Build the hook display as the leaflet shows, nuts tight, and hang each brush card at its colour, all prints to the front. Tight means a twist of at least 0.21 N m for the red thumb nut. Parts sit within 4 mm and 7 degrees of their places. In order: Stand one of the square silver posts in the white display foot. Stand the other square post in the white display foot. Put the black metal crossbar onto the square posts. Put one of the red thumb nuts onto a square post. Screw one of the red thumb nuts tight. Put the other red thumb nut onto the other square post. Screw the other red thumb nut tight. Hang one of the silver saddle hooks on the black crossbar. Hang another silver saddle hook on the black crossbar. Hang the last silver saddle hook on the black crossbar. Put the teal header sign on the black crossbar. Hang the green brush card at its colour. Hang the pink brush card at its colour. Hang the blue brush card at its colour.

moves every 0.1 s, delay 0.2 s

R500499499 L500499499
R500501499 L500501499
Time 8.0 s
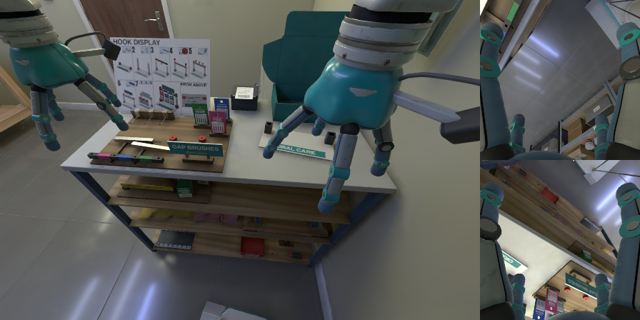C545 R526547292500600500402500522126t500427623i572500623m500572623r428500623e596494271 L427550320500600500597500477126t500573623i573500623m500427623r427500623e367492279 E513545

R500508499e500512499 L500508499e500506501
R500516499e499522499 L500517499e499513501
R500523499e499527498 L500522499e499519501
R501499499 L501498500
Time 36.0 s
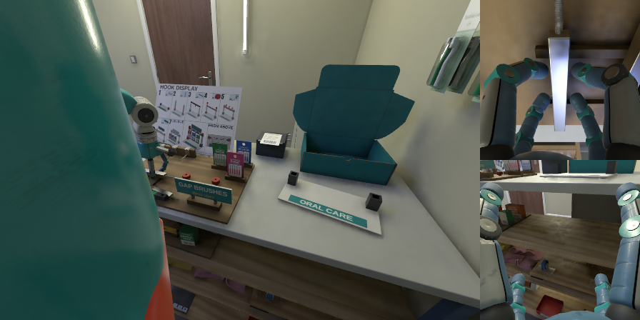C530 R554606245493495600568573509126t500427623i572500623m500572623r428500623e515556167 L423590376486599504544510411036t500525624i525500623m500475623r475500624e392494330 E557530

Lt500494499i492500500m500508500r506500499
Li490500500m500510500
Lt500494500i495500500m500505500r506500500
Lt500496500i495500500m500505500r505500500
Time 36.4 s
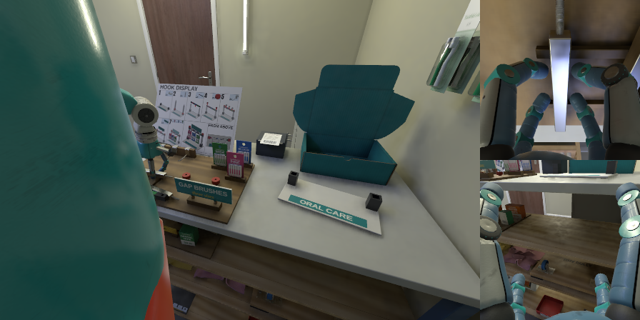C530 R554606245493495600568573509126t500427623i572500623m500572623r428500623e515556167 L423590376486599504545510411030t500522623i522500623m500478623r477500623e392494330 E557530

Lt500496498i492500496m500508496r507500497
Lt500485492i477500487m500524487r521500488
Lt500476484i466500474m500535474r533500476
Lt500474482i464500472m500536471r535500473
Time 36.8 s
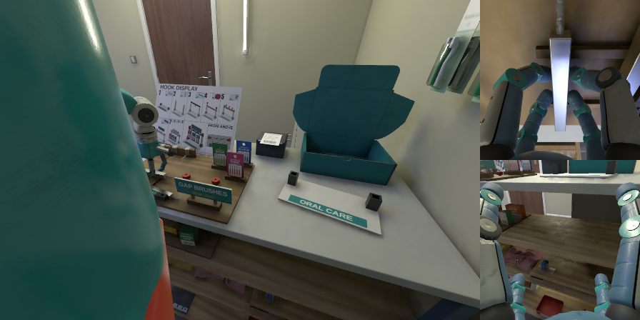C530 R554606245493495600568573509126t500427623i572500623m500572623r428500623e515556167 L423590376486599504544510411023t500519623i517500623m500483623r481500623e392494330 E557530

L500496500r534500474e500496501
L500492500t500476484e499491501
L502486500501502500500e499485503
L507479500502507500500e498481502
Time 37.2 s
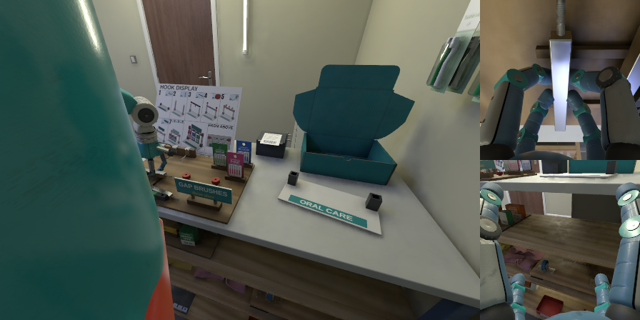C530 R553606245493495600568573509126t500427623i572500623m500572623r428500623e515556167 L423590376486599504545510411019t500517621i516500622m500484623r482500622e392492331 E557530

L518474498503516500500e500477504
L530473497505528501500
L542474495508537502500
L549475493509542504500
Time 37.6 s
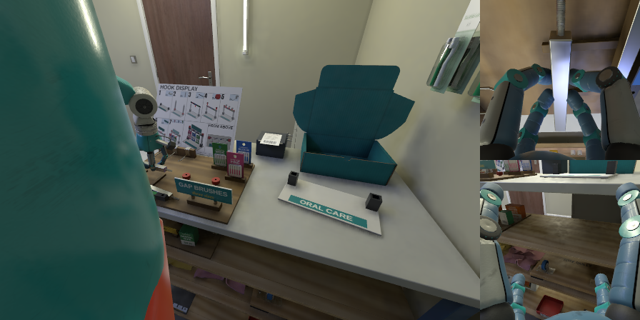C530 R554607245493495600568573509126t500427623i572500623m500572623r428500623e515556167 L426582376487599508533512407019t500517621i516500622m500484623r482500622e392485332 E557530

L553478491509543506500
L556480489510544508500
L556483488510542510500
L556484487511540511500
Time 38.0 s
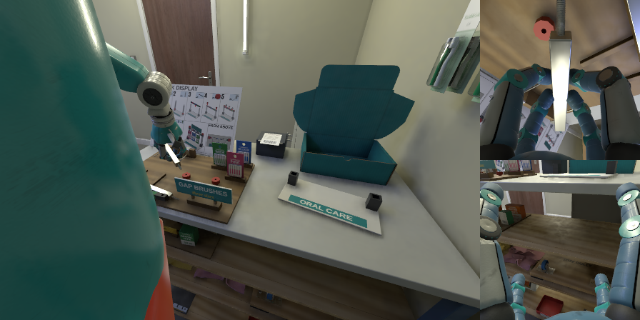C530 R554606245493495600568573509126t500427623i572500623m500572623r428500623e515556167 L450571373494595530465526410019t500517621i516500622m500484623r483500622e399478339 E557530

L556486487511539512500
L557488485512539514500
L557489485512537515500
L558490485513536517500
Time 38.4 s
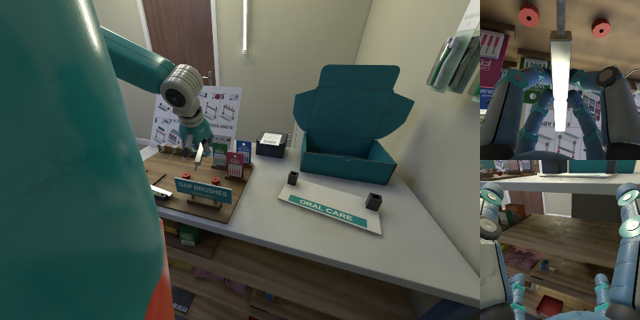C530 R554606245493495600568573509126t500427623i572500623m500572623r428500623e515556167 L472565368501589545420528446019t500517621i516500622m500484623r483500622e406486343 E557530

L558491485514536518500
L558491485514535519500
L557492484515534521500
L557494484516533522500
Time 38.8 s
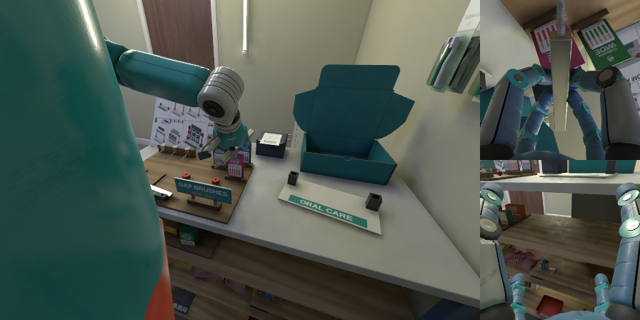C530 R553606245493495600568573509126t500427623i572500623m500572623r428500623e515556167 L500561362510578561401506509019t500517621i516500622m500484623r483500622e430506350 E557530

L558495484518532523500
L558495484519532524500
L557496484520531526500
L557497484521530528500
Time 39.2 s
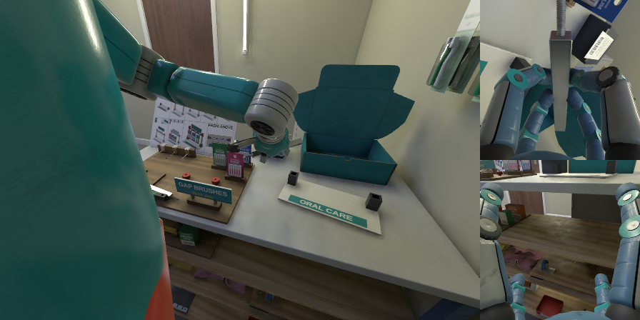C530 R553606245493495600568573509126t500427623i572500623m500572623r428500623e515556167 L526558355519566573421466551019t500517621i516500622m500484623r483500622e456511350 E557530

L555499485522529529500
L554500485523528529500
L553500486524526530500
L550501487525524530500t500477485i466500473r534500473
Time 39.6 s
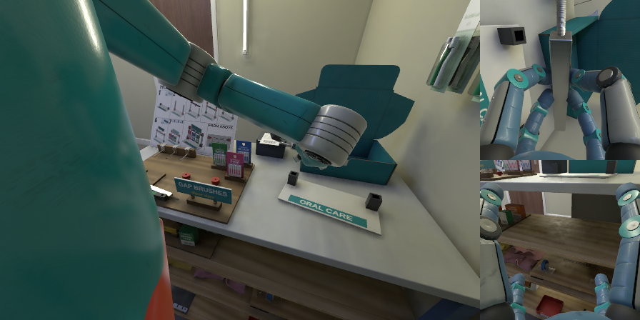C530 R553606245493495600568573509126t500427623i572500623m500572623r428500623e515556167 L551558349530550581472423558019t500517621i516500622m500484623r483500622e482509345 E557530

L549502487527522531500
L547503488528520532500e546491467
L542503490528518531500
L538504491528516529500
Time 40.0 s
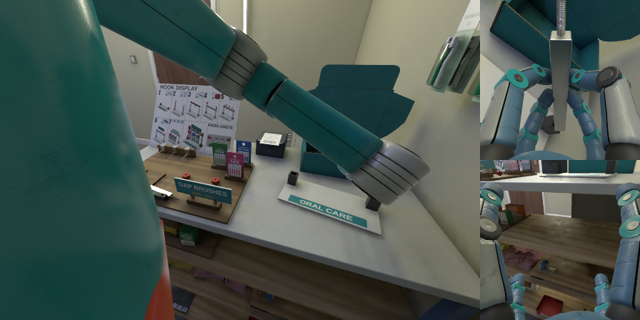C530 R553606245493495600568573509126t500427623i572500623m500572623r428500623e515556167 L571559344539535585521406528019t500517621i516500622m500484623r483500622e498506336 E557530

L530504493524512524500
L520502496517508517500
L511501498509504510500
L504499499504502504500
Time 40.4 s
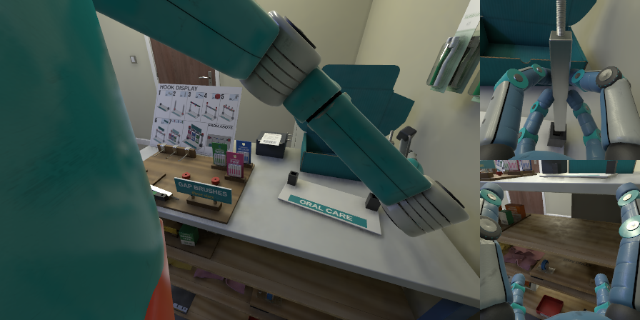C530 R553606245493495600568573509126t500427623i572500623m500572623r428500623e515556167 L589561340549516586563425479019t500517622i516500622m500484623r483500622e513506319 E557530

L500499499
hold
hold
hold
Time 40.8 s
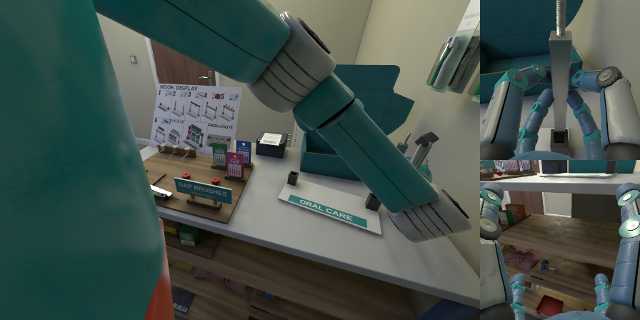C530 R553606245493495600568573509126t500427623i572500623m500572623r428500623e515556167 L591561340550514585566431472019t500517622i516500622m500484623r483500622e514506318 E557530

hold
L498499500
hold
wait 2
L498499498499499500500
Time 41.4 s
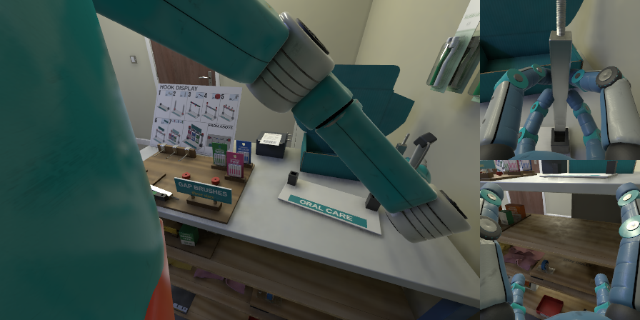C530 R553606245493495600568573509126t500427623i572500623m500572623r428500623e515556167 L591561340550514585566430472019t500517622i516500622m500484623r483500622e514507318 E557530

L497500497498499501500
L497501496497499501500
L497501497498499500500
L498500498499499500500
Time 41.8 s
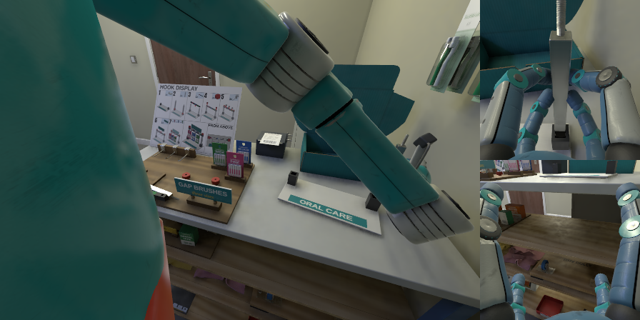C530 R553606245493495600568573509126t500427623i572500623m500572623r428500623e515556167 L590562339549516585567430475019t500517622i516500622m500484623r483500622e514506318 E557530

Li466499474m500536470r535499472
hold
hold
hold
hold
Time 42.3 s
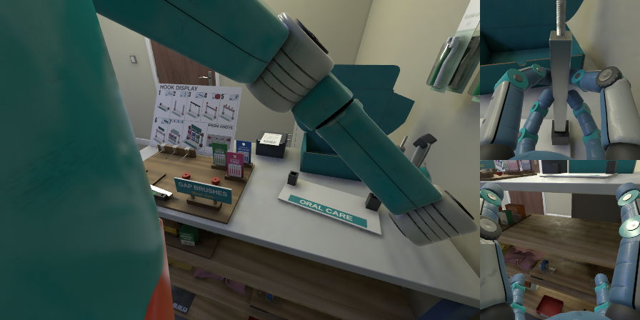C530 R553606245493495600568573509126t500427623i572500623m500572623r428500623e515556167 L590562339548518586568430477019t500517622i516500622m500484623r483500622e514507318 E557530

hold
L499498499
hold
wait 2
L500500500
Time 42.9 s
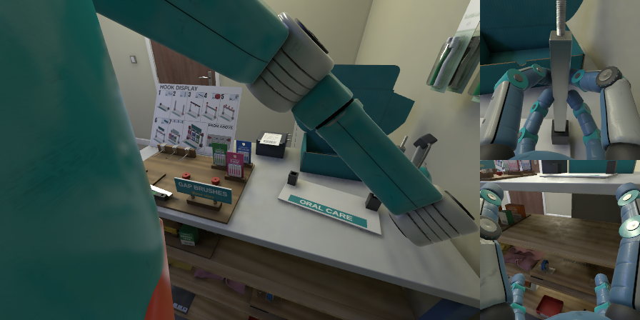C530 R553606245493495600568573509126t500427623i572500623m500572623r428500623e515556167 L590562338548518586568430477019t500517622i516500622m500484623r483500622e514507318 E557530

L500502500
L499505499
L499506499
L499505500
